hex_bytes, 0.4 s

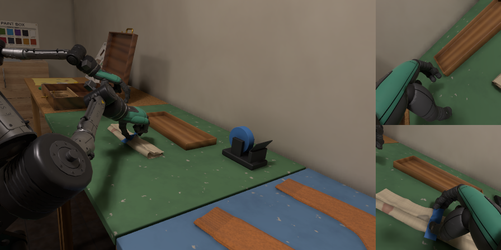R -155 309 814, -5 92 40, 72 -24 65, 24, tips 15 28 124, 24 67 125, 6 68 125, -10 40 66, -21 39 60. L -265 261 1028, 16 98 9, -89 18 -42, 64, tips 15 -7 125, 23 -86 125, 6 -86 125, -10 -40 66, -21 -39 60. Base. Camera 1120, 3 31 95, 100 -8 0

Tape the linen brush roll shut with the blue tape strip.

7F383580A8008008006C880271C7F57FE8778007FD88D7FF800800800800800800800800800800800800578800800800800800800800800800800800800800800800800800800
